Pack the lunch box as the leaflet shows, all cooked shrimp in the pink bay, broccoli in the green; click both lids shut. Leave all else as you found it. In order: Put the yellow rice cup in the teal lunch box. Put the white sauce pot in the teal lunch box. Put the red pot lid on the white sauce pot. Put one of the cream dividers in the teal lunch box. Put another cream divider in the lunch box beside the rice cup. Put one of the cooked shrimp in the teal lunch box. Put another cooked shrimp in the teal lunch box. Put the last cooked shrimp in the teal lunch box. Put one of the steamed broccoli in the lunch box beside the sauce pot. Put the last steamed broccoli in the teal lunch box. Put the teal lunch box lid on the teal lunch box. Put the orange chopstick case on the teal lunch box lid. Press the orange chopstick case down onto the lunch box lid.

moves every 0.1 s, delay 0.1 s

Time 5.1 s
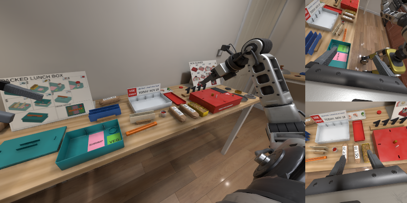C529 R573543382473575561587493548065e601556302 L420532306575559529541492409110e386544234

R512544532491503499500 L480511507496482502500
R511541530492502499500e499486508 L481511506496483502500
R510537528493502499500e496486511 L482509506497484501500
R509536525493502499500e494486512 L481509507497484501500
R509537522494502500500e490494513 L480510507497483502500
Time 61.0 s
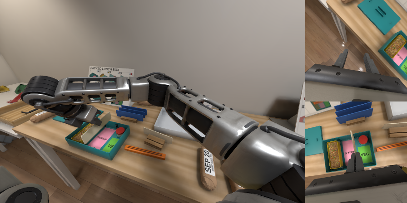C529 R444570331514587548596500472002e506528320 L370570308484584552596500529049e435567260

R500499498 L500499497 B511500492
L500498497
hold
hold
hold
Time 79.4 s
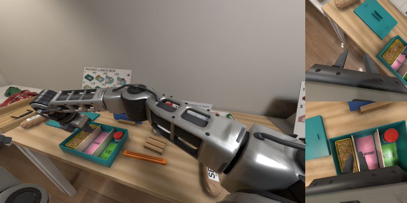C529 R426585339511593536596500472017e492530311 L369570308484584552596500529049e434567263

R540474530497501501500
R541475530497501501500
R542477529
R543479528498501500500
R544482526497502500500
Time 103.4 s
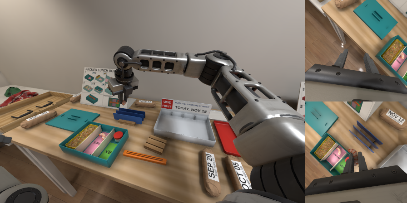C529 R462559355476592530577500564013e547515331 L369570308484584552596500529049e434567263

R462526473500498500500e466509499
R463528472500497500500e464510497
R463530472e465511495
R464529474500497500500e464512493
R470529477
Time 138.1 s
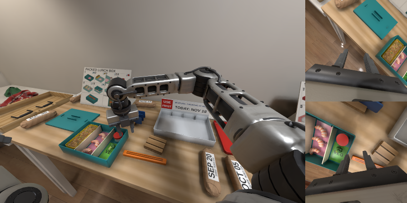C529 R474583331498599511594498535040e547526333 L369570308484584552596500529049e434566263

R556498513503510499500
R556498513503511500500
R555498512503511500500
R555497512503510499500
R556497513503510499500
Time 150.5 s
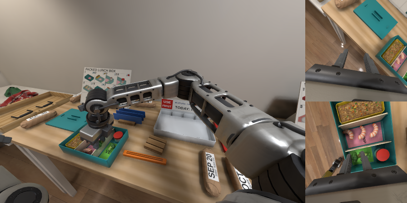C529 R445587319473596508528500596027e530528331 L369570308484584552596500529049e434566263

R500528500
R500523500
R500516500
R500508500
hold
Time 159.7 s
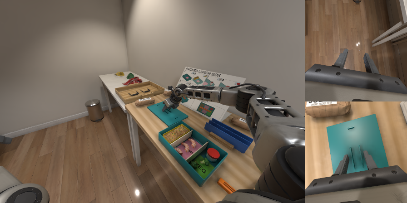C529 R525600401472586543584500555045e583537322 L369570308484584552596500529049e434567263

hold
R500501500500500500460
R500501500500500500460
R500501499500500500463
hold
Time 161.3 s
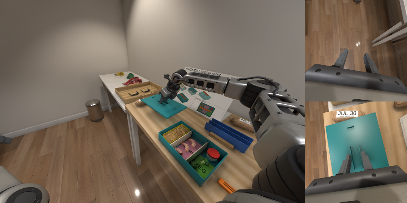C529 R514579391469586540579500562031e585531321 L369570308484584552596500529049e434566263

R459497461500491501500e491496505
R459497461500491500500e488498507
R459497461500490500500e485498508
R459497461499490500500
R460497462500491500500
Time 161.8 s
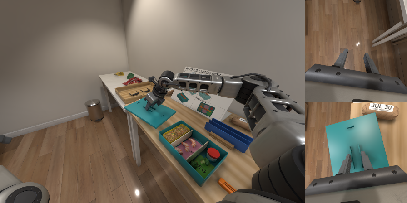C529 R493577371463586534567500574031e580530324 L369570308484584552596500529049e434566263

R460497462500491500500
R460497461500491501500
R460497461500491501500e472493509
R460497461500490500500
R460496461500490500500
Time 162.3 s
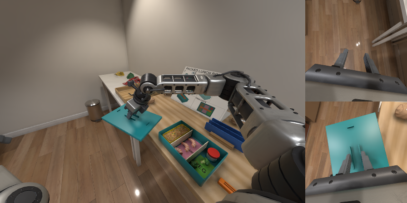C529 R471576350457586527554500584031e566528330 L369570308484584552596500529049e434566263

R460497461499491500500
R461497461500491500500
R460497462500491500500
R460497461500491501500
R460497461500490501500e459495497
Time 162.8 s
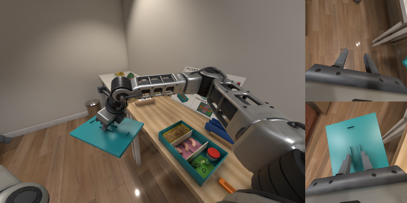C529 R449574330454587519538500592031e546526333 L369570308484584552596500529049e434566264

R461497461500490500500e458494494
R462496462500491500500e457495491
R469497469500493500500
R478497478500495501500
R489499489
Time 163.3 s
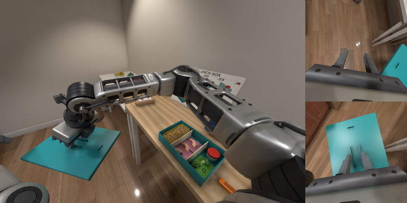C529 R429573310451587512523500597031e524524330 L369570308484584552596500529049e434566264

hold
R500500500
hold
hold
B498500494
B495500483
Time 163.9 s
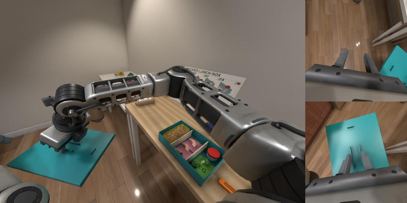C529 R426573307450586510521500598031e520524329 L369570308484584552596500529049e434566263

B492500470
L501499501 B489500459
R501499501 B486501449
B484501440
R501499500 L501499500 B482501432
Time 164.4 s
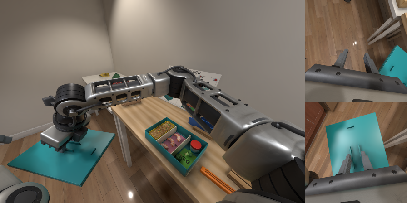C529 R427573307450586510521500598031e518524330 L369570308484584552596500529049e433566263

B481501426
L501500501 B480502423
L501500500 B479502421
B479501422
R501499500 B480501424
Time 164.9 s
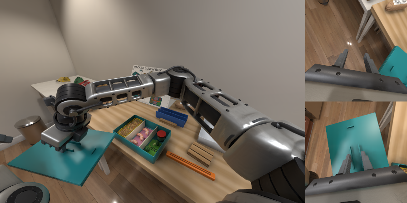C529 R427573307450586510521500598031e517524330 L370570308484584552596500529049e432566262

B481501429
B483501435
L499500499 B485501443
R499500500 B488501452
L499500499 B490501463
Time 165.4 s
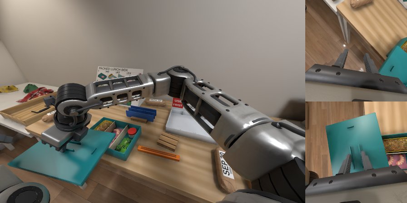C529 R427573308450586510521500598031e519524330 L370570308484584552596500529049e433566263

R499500499 L499500499 B493500475
L499500499 B497500487
R499500499 L499500499
hold
hold
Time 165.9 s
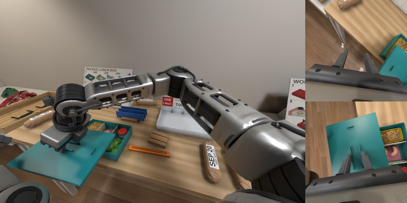C529 R426573307450586510521500598031e521524328 L369570308484584552596500529049e434566263

hold
L500500500
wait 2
R502501501
R508507507500503500500
R514514512500505500500
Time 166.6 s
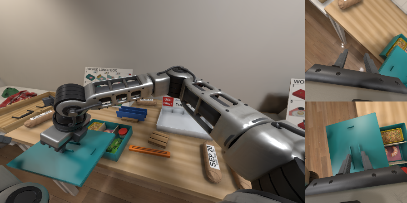C529 R426573307450586510521500598031e521524329 L369570308484584552596500529049e434566263

R511516510
R504514504
R500508500
hold
hold
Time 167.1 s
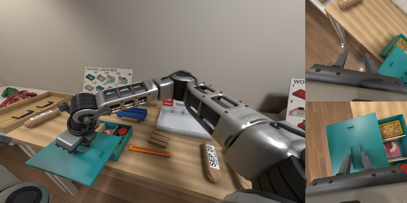C529 R431580311451586513525500597031e524528330 L369570308484584552596500529049e434566263

hold
hold
R504501518501500499500
R508502536
R511502545501500499500
R511501543501501499500
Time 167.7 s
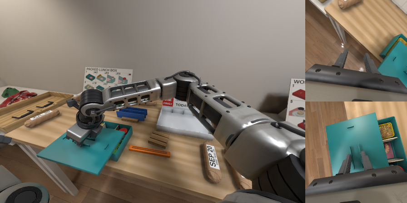C529 R433580321452587513525499597031e528528331 L369570308484584552596500529049e434566263

R510502540501501499500
R508505536501500499500
R505510524501500499500
R503514511
R501512503
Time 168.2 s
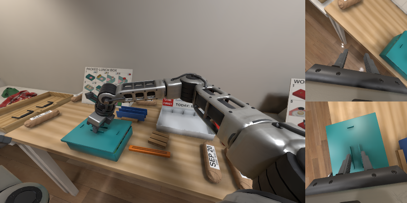C529 R437584338454587515525497597031e534531332 L369570308484584552596500529049e434566263

R501507501
R502503501
R504502501
R504503501499500502500
R503505501497500502500
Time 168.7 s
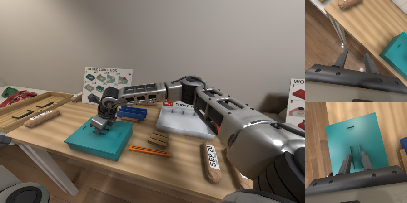C529 R438587339453587515525497597031e535533333 L369570308484584552596500529049e434566263

R502506501
R501505500499500500500
R500503500
hold
hold
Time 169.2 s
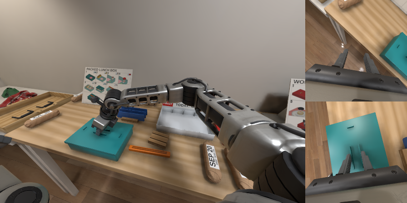C529 R438589339451586513525500597031e536535333 L369570308484584552596500529049e434566264

hold
R500509500
R500515500
R500520499e499505500
R501525499
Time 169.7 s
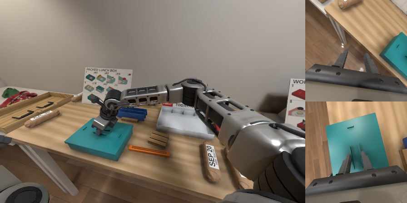C529 R437589339450586513525500597031e536535333 L369569308484584552596500529049e434566264

R501525500
hold
hold
hold
hold
R501512500
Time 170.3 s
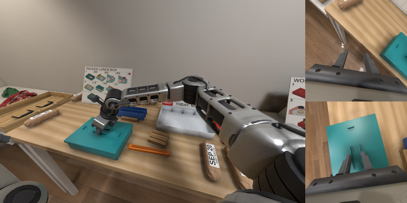C529 R437587340449585514525500597031e536533334 L369568308484584552596500529049e433565265

R501500500
R500498500
R500497500
hold
hold
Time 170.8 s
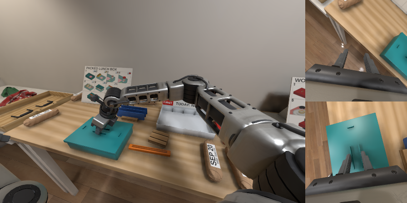C529 R438587339451586512524500597031e537532333 L369568308484584552596500529049e434565264

R500498500500501499511
hold
R501500499
hold
R501499499
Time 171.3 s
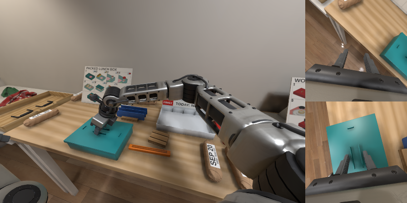C529 R438586339451586513525500597042e536532333 L369568308484584552596500529049e434565264

R505485499
R511471497
R526473492500499500500
R541485487499498499500
R550493486499498498500
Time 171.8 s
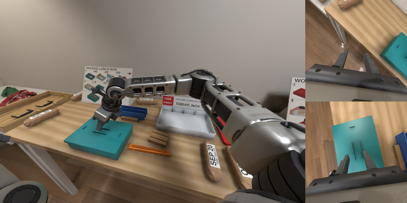C529 R446577336451586513524500597042e542528333 L369568308484584552596500529049e434565264

R552495485
R552494485499499498500e549495491
R552494485499498498500
R552495484499498497500
R551496484
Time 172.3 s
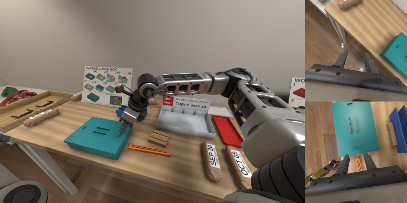C529 R473573328453588510522500598042e568526329 L369568308484584552596500529049e434565264

R542501487500499498500
R531508491
R517513495499499499500
R506514499499499499500
R500510500
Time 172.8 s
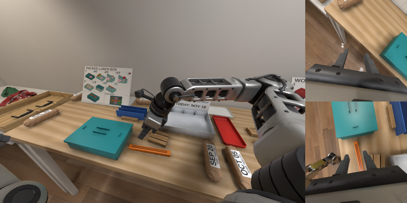C529 R490576323455589509520500598042e586529321 L369568308484584552596500529049e433565264

hold
hold
hold
hold
R504515499500500500487
R508530499
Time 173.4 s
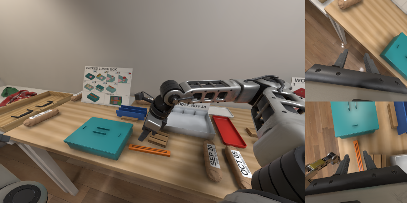C529 R489578323455589509520500598039e586529321 L369568308484584552596500529049e434565264

R510535498
R508532498
R506528498
R504523499
R503516500e500501500
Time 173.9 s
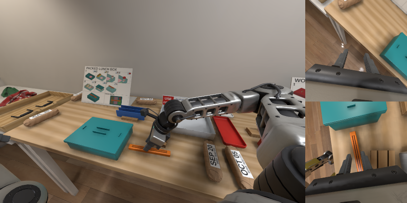C529 R494595322456589509520500598029e589535319 L369568308484584552596500529049e434565264

R502511500
R501505500
R501502500
hold
hold
R500500500500500500471
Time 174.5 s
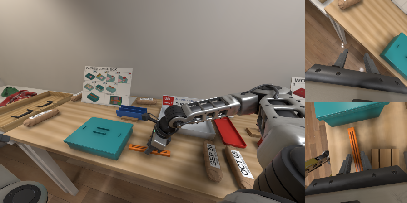C529 R494599322456589509520500598029e589535318 L369568308484584552596500529049e434565264

hold
hold
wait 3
R500481500
R499462500
R497454501
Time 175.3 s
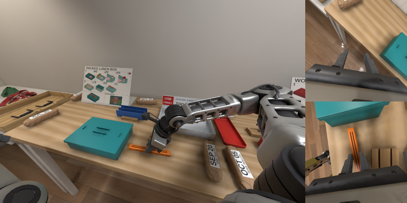C529 R494596322456589509520500598021e590535318 L369568308484584552596500529049e434565264

R492458502
R480466506500500500500
R467476509500501500500
R456483512e455485523
R450487514500501500500
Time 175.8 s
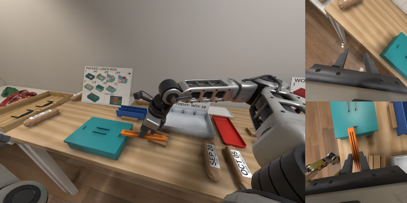C529 R486576325456589509520500598021e583529323 L369568308484584552596500529049e434565264

R448488515
R448488514500502501500
R449488514
R449488515
R448489515501501500500
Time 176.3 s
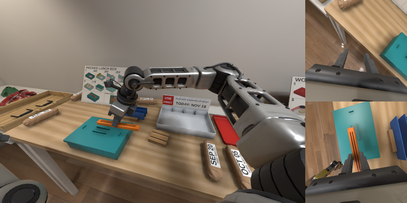C529 R459568332456589510523501597021e555522332 L369567308484584552596500529049e433565264

R448489515501502501500
R448488515
R451490515
R459497512500501500500
R469504510
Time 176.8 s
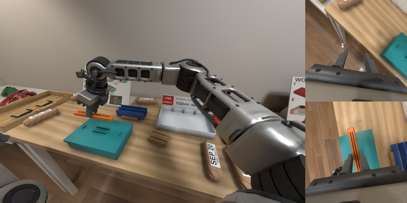C529 R432562340456589510524501597021e528520330 L369567308484584552596500529049e433565264

R483510506
R495514503
R500510502
R501504501
hold
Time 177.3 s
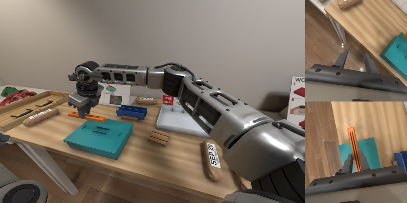C529 R423567342456589511525500597021e519523328 L369567308484584552596500529049e433565264

hold
hold
R513508497498500501500
R525516494495500501500
R531519493494500502500
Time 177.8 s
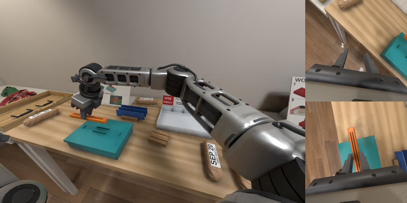C529 R427569342455589509525502597021e521523329 L369567308484584552596500529049e434565264

R529519493494500501500e533507508
R521520495496500501500e524506505
R512520497497500500500e511510503
R505516498e506508501
R501510500e501505501
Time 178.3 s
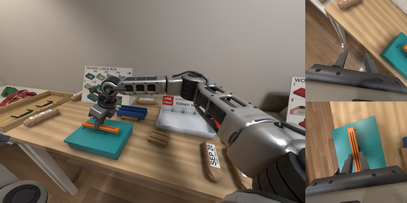C529 R438580339454589502525511596021e535529332 L369568308484584552596500529049e433565264

R500505502
R501501504501500500500
R500503502505500497500
R499504501509500494500
R497504501508500495500
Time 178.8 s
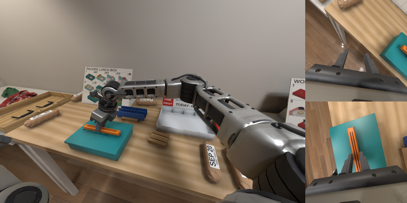C529 R438584339456590506525506597021e535532333 L369569308484584552596500529049e434566264

R496502501
R497502501501500502500
R500504500501500503500
R501504500501500503500
hold
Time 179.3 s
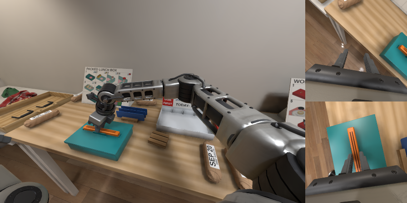C529 R437585339456589511525500597021e532531332 L369569308484584552596500529049e434566264

hold
R500503500500500500513
hold
hold
hold
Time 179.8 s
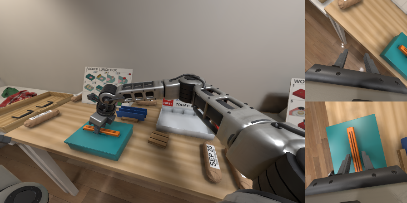C529 R437586339456589512525500597034e533531332 L369569308484584552596500529049e434566264

R500499500
R500494500
R500488500
R499488499
R499491500
hold
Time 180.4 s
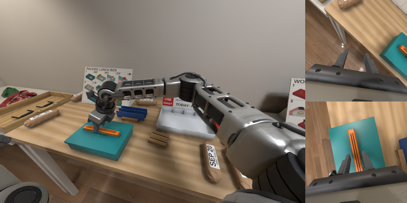C529 R437582339456589511525500597034e533530332 L369569308484584552596500529049e434566264

hold
R500500499
hold
R500500500500500500466
hold
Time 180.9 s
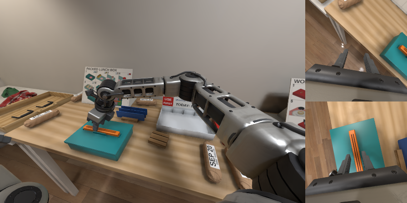C529 R437581339456589511525500597034e533529332 L369569308484584552596500529049e434566264

hold
R500502500
R500504499
R500507500
R500508500
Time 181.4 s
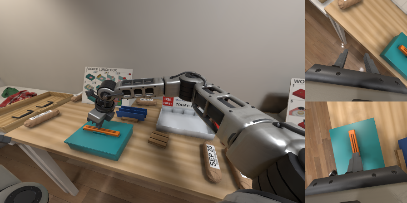C529 R437582339456589511525500597000e533529332 L369569308484584552596500529049e434566264

R500512500
R500515500
R500522500
R500527500
R500528500
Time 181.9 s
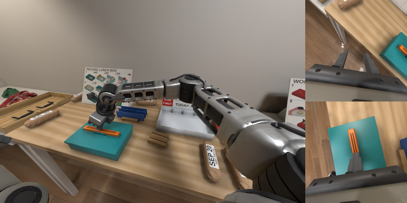C529 R436584340454588512525499597000e533531333 L369569308484584552596500529049e433566264

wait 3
R500529500
R500530500
hold
hold
R500513500498500496540
R500497499
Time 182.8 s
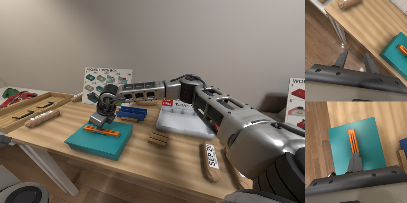C529 R436584340453587513525499597000e533532333 L369569308484584553596500529049e433566264

R503481497
R507466491
R518465487
R526472481
R530475478e528484500
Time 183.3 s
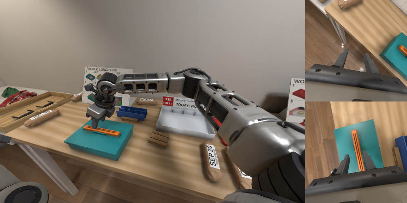C529 R441573336456589512525500597040e537526333 L369569308484584552596500529049e434566264

R529476478e525483498
R524480482
R518487487
R509493493
R503498498
